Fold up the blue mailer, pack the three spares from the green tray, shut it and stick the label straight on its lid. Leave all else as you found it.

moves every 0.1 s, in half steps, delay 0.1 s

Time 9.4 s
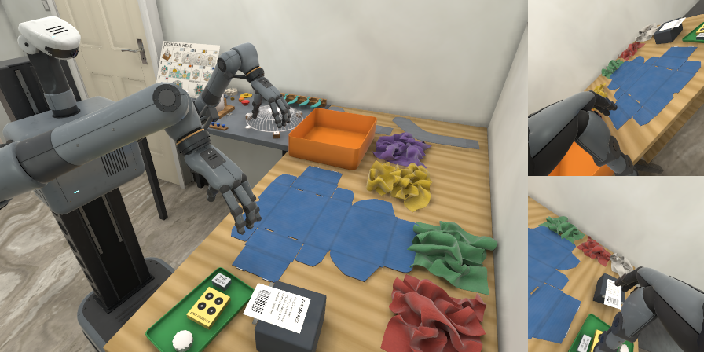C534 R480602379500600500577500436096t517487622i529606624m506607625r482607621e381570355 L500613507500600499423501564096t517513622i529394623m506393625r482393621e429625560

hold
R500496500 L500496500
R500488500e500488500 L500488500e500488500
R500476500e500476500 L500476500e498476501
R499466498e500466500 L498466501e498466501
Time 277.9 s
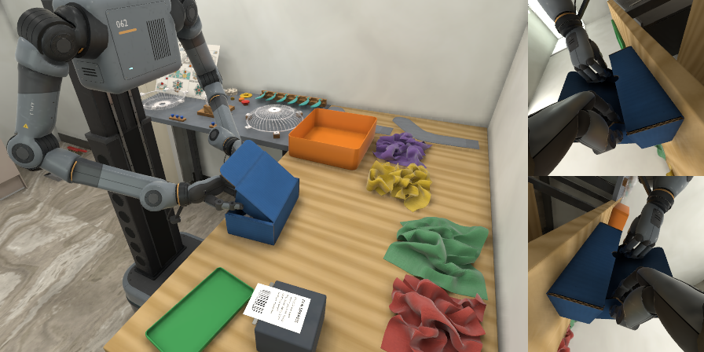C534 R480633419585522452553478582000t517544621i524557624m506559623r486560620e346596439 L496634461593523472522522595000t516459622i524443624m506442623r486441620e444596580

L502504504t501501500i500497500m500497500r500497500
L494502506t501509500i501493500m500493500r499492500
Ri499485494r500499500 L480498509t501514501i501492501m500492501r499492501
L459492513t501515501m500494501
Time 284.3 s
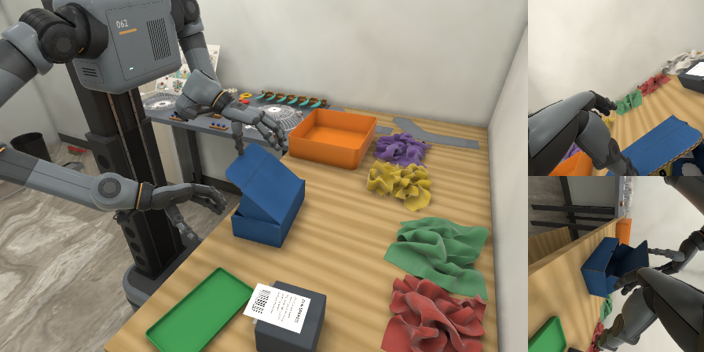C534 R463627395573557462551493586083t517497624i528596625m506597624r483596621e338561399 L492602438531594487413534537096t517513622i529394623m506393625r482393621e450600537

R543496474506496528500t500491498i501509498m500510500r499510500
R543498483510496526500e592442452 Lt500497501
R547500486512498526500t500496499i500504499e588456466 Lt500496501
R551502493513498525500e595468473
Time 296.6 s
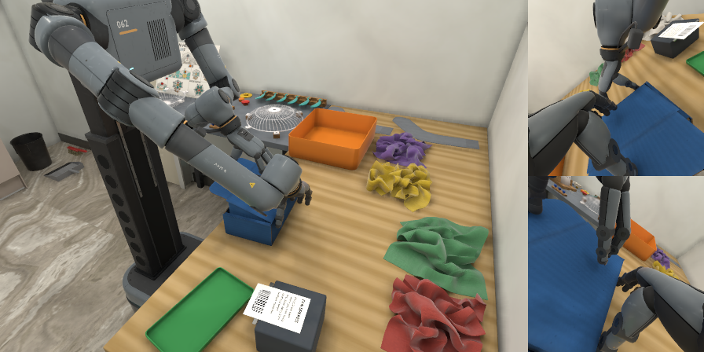C534 R513644424493600503547501588096t517487622i529606623m506607624r482607621e432553406 L484625441496600502409496540096t518509622i529394623m506393625r482393621e463597540

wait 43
Lt500499500
hold
hold
hold
hold
hold
hold
hold
hold
hold
hold
hold
hold
hold
hold
hold
hold
hold
hold
hold
hold
hold
hold
hold
hold
hold
hold
hold
hold
hold
hold
hold
hold
hold
hold
hold
hold
hold
hold
hold
R497500499 L489528506501502502500
R495498498502502499500 L481554511
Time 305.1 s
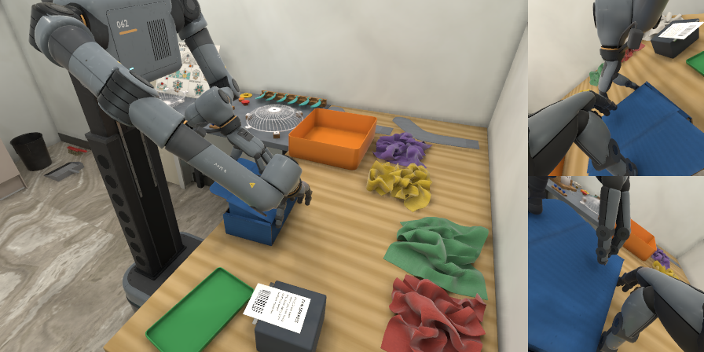C534 R513644424493600503547501588096t517487622i529606623m506607624r482607621e432553406 L484626441496600502409496540096t517508622i529394623m506393625r482393621e463597540

R492498498502504499500 L481556511496500493500
R492498498499504498500 L484544509492500481500
R495500498 L488534507489500472500
R498500501500502500500 L494528506487500468500
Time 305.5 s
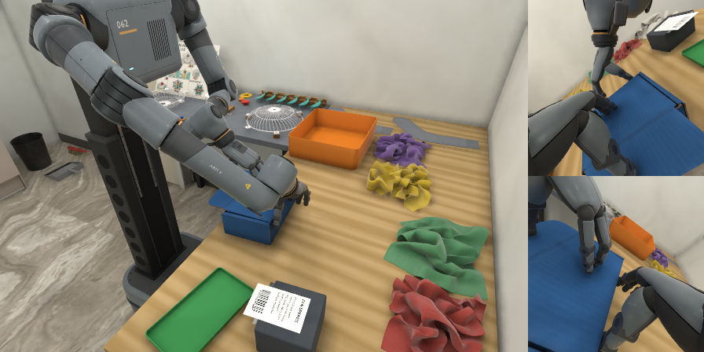C534 R511643424494600503549500587096t517487622i529606623m506607624r482607621e430552403 L480636443504600498409505541096t518508622i529394623m506392624r482393621e460598544

L496526505485500467500m500501500
Rt501500500 L497530504486502466500e502498517
L497532504485502465500e506498511
L497532504486500466500
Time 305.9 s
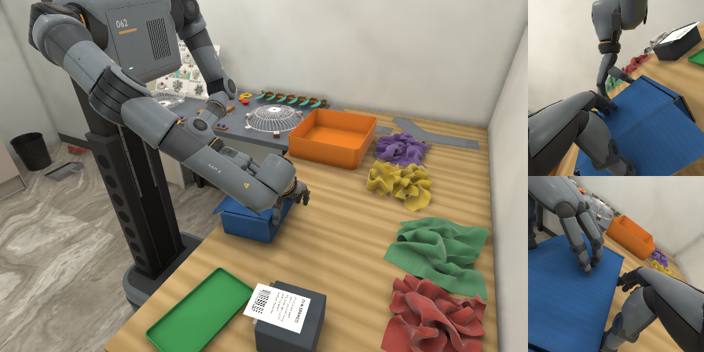C534 R511643424494600504550500587096t517487622i529606623m506607624r482607621e430552403 L479640443528595487413531539096t517507622i529394623m506392624r482393621e459599549

L494530506488500470500
L489528508492502477500t501500501m500502501
L483526511m500503501
L485516510i500503501m500505501
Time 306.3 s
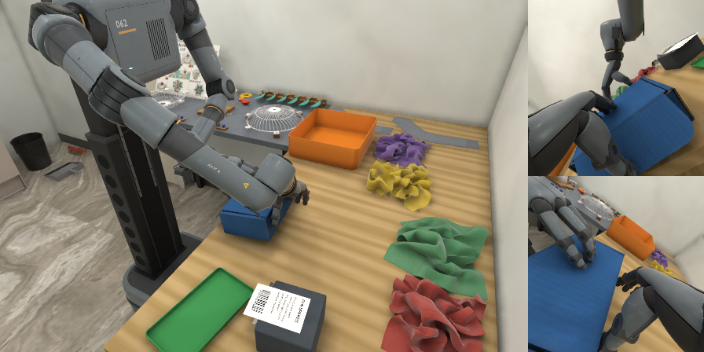C534 R511643424494600504550500587096t517487622i529606623m506607624r482607621e430552403 L477642444545587480421549536096t517509621i529391622m506389624r482393621e458599550

L497506504500498500500t502499501m500507502
L513492495501498502500t501499500i500504501
L520476491502500504500i500503501m500504501
L522466490501500506500i500501501
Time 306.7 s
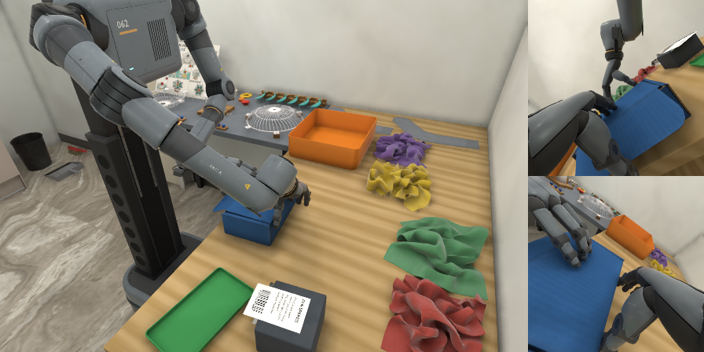C534 R512643423494600503551500586096t516487622i529606623m506607624r482607621e430552403 L476642445544588481420548536096t518512621i529395623m506394625r482393621e457599550

L525464491502498508500
L530464488506498511500t500494502i500503501m500505500r500504500
L532468487507500512500t500496501i500499500m500502500r500501500e518492488
L534472486506500515500t500493502i500501500m500503500r500503500e520492487
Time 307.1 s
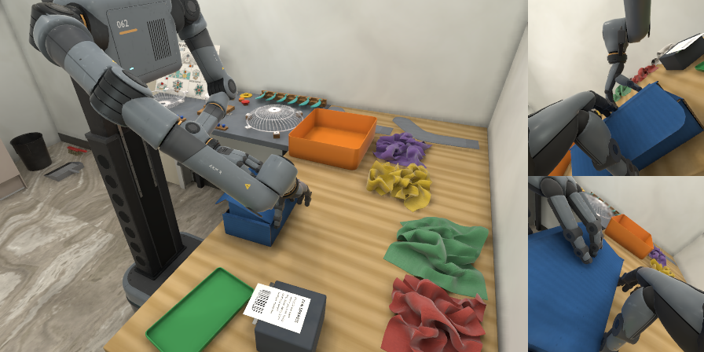C534 R512643423494600503551500586096t516487622i529606623m506607624r482607621e430552403 L481635443538591483417541537096t518512621i529398625m506397625r482395621e459599550

L535482485506498515500t499492502i500499500e516494484
Rt502500500i500501499 L537490484506498515500
Rt503500500 L537496484506498515500
L534498486505500513500m500500499
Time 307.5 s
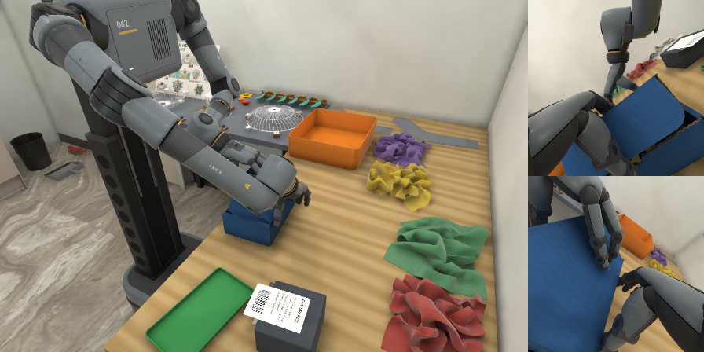C534 R511643423494600503551500586096t516487622i529605623m506607624r482607621e430552403 L487633440528595488413530539095t517510622i529398625m506399625r482397621e462597547

Ri500498501 L519500492m500498500
L508498498t500496501
R496498502i500496501 Lm500498500
Ri499495501
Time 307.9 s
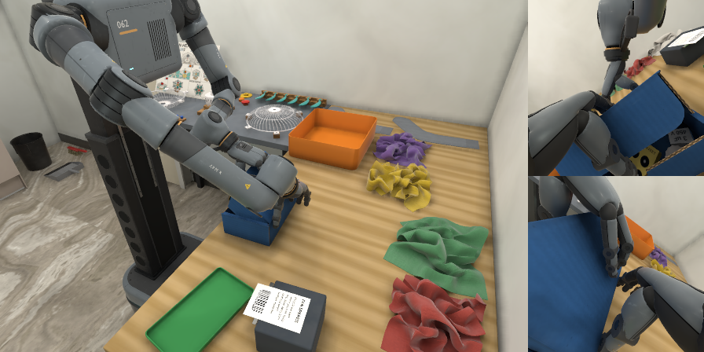C534 R511643423494600504550500586096t518487622i529605624m506607624r482607621e430552403 L490633439523597489412526540095t517508622i529398625m506397625r482397621e463597545

Ri499495501
Rt499500500i499495501
Ri499495502 Lt501497501
Ri499494502
Rt499500500i499494502
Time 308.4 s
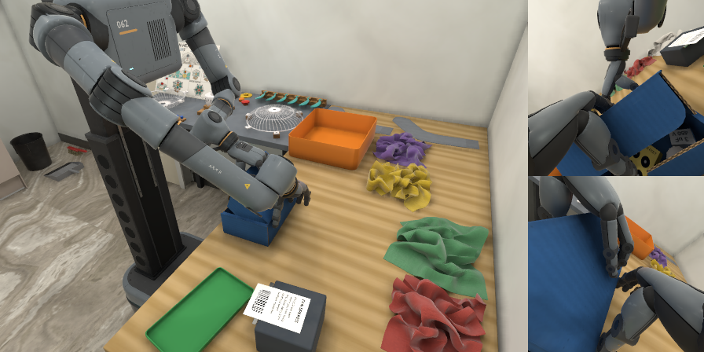C534 R511643423494600504551500586096t518487622i528600625m506607624r482607621e430552402 L490633439523597489412526540094t517508622i529398625m506396625r482397621e463597545

Ri499494501
hold
hold
Ri500497501 Lt499497500
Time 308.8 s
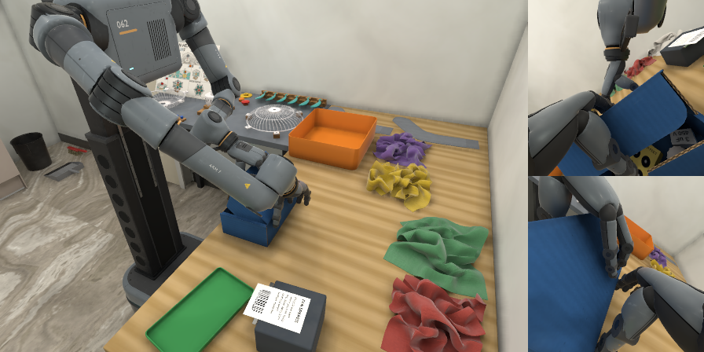C534 R511643424494600504551500586096t517487622i528595626m506607624r482607621e430552402 L490633439523597489412526540095t518508623i529398625m506396625r482397621e463597545

R496502500500498500500i500497501
hold
Ri500499500
R498502501i500501499 Lt499498501
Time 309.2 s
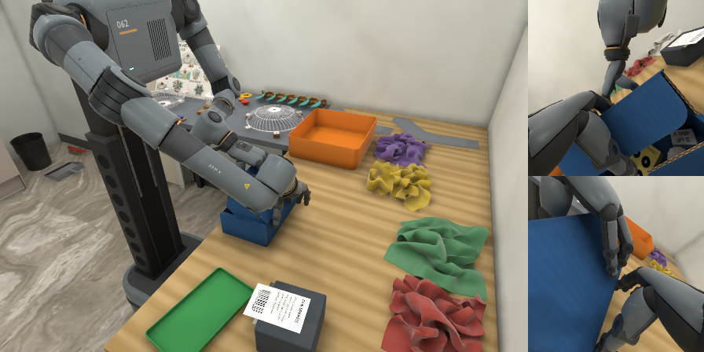C534 R511643423494600504551500586096t517487622i528595626m506607624r482607621e430552402 L490633439523597489412526540093t518506622i529398625m506396625r482397621e463597545

hold
Ri500502499 Lt499497501
Ri500502500
Ri500501500 Lt499497500
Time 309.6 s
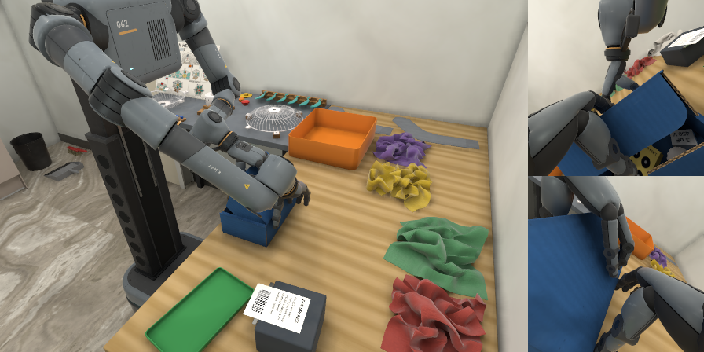C534 R511643423494600504550500586096t517487622i528596625m506607624r482607621e430552402 L490633438523597489412526540094t517507623i529398625m506396625r482397621e463597545

Lt500498500
Ri500499500
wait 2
Ri500499500 Lt500498501
hold
Ri500498500
Ri500498501 Lt500497500
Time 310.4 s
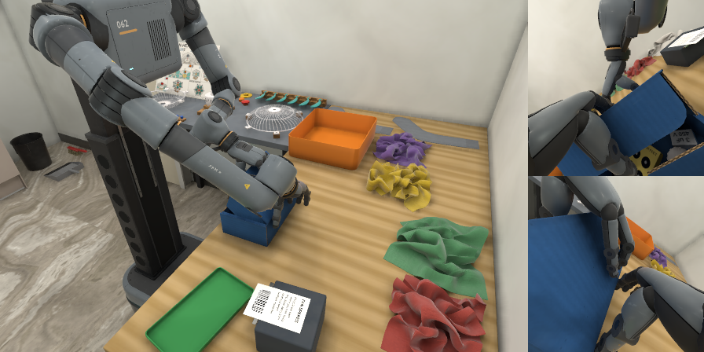C534 R511643423494600504550500586096t517487622i528596625m506607624r482607621e430552403 L490633439524597489412526540094t517508623i529398625m506396625r482397621e463597545

Lt500497500
Ri500498501
hold
hold
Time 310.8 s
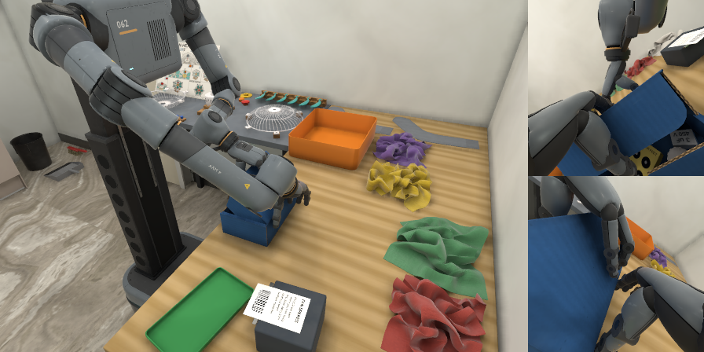C534 R511643424494600504550500586096t517487622i528596626m506607624r482607621e430552403 L490633439524597489412526539093t517506622i529398625m506396625r482397621e463597545

hold
Ri500499500
hold
Lt500498501
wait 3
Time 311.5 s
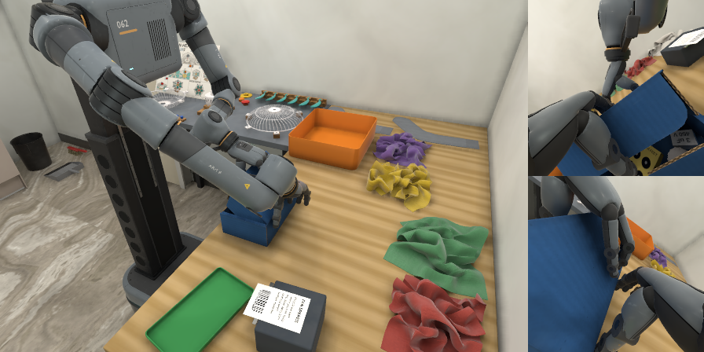C534 R511643424494600504550500586096t517487622i528595626m506607624r482607621e430552403 L490632439524597489412526539094t517508622i529398625m506396625r482397621e463597545

Ri500500501
hold
Ri500501499
Ri500502499
